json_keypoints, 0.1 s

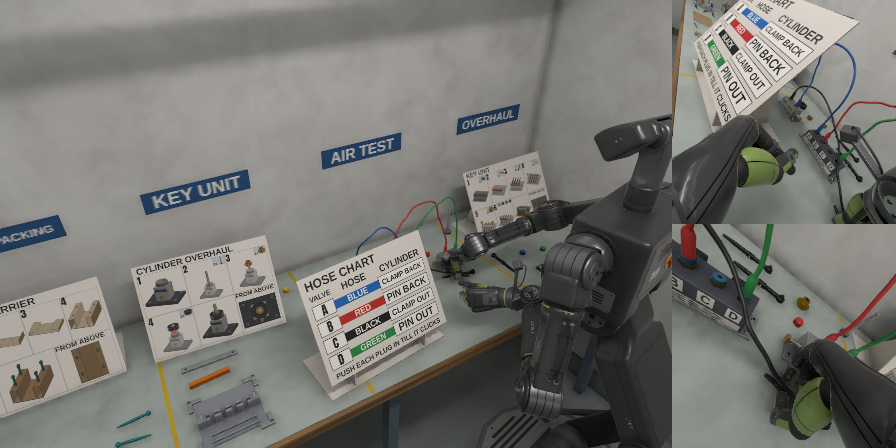R 514 12 16, 0 -1 -100, 95 -33 0, 5, tips 17 32 107, 18 62 108, 6 44 74, -10 40 66, -21 39 60. L 365 140 122, 85 -32 -42, -35 -94 1, 0, tips 30 -57 118, 19 -40 121, 7 -45 63, -10 -43 56, -22 -42 51. Base. Camera -277 1101 1055, 69 -50 -52, -61 -79 -5
{"right": {"points": [514.4, 13.2, 135.5, 502.0, 16.4, 15.5, 526.1, 8.2, 15.5], "thumb": [17.4, 32.2, 106.6], "index": [18.3, 61.7, 108.0], "middle": [6.2, 43.7, 73.7], "ring": [-10.0, 40.0, 65.9], "little": [-21.2, 38.7, 60.0]}, "left": {"points": [263.3, 178.9, 172.8, 361.6, 130.9, 122.6, 368.6, 149.6, 122.4], "thumb": [30.0, -56.7, 118.5], "index": [18.7, -39.9, 120.9], "middle": [6.6, -44.9, 63.1], "ring": [-9.8, -42.7, 56.4], "little": [-21.9, -41.6, 51.3]}, "base": [0.0, 0.0, 0.000]}

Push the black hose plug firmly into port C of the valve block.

{"right": {"points": [514.3, 13.1, 135.6, 503.4, 15.9, 15.6, 524.7, 8.5, 15.6], "thumb": [17.4, 32.8, 106.6], "index": [18.3, 56.7, 108.0], "middle": [6.2, 43.8, 73.9], "ring": [-10.1, 40.2, 65.4], "little": [-20.9, 38.6, 60.1]}, "left": {"points": [263.2, 179.0, 172.8, 361.6, 131.0, 122.6, 368.6, 149.7, 122.5], "thumb": [21.6, -81.2, 102.8], "index": [25.2, -13.2, 101.2], "middle": [6.6, -44.8, 62.3], "ring": [-9.9, -42.4, 56.7], "little": [-21.6, -41.5, 51.6]}}
